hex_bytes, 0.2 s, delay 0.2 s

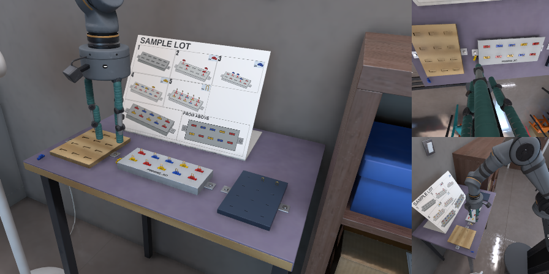R -205 338 652, 0 100 -3, 97 1 25, 45. Base. Camera 441, 2 46 89, 100 -4 0

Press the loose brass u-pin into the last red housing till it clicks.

8087FA8D9800800800A7B800800800
